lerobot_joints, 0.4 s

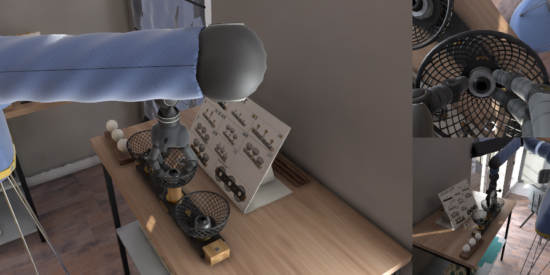R joints 101 46 -118 130 -69 -7 36, 564 -224 133, 1 1 -100, -71 71 0, 33, tips 0 -30 176, 15 26 178, -15 25 178. Torso joints 826. Base. Camera 179 -1085 877, 42 72 -55, 86 -51 -2
{"j1.pos": 101.2, "j2.pos": 45.8, "j3.pos": -117.9, "j4.pos": 129.6, "j5.pos": -69.3, "j6.pos": -7.2, "j7.pos": 36.0, "grip.pos": 22, "thumb_x.pos": 0.0, "thumb_y.pos": -29.9, "thumb_z.pos": 176.2, "index_x.pos": 15.2, "index_y.pos": 25.7, "index_z.pos": 177.8, "middle_x.pos": -15.2, "middle_y.pos": 25.3, "middle_z.pos": 178.1, "t1.pos": 826.5, "forward.pos": 0.0, "left.pos": 0.0, "turn_left.pos": 0.0}

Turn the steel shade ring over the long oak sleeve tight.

{"j1.pos": 99.5, "j2.pos": 46.2, "j3.pos": -116.0, "j4.pos": 129.6, "j5.pos": -70.9, "j6.pos": -7.5, "j7.pos": 80.0, "grip.pos": 12, "thumb_x.pos": 0.0, "thumb_y.pos": -19.0, "thumb_z.pos": 173.9, "index_x.pos": 15.2, "index_y.pos": 20.1, "index_z.pos": 175.9, "middle_x.pos": -15.2, "middle_y.pos": 19.3, "middle_z.pos": 176.1, "t1.pos": 828.9, "forward.pos": 0.0, "left.pos": 0.0, "turn_left.pos": 0.0}
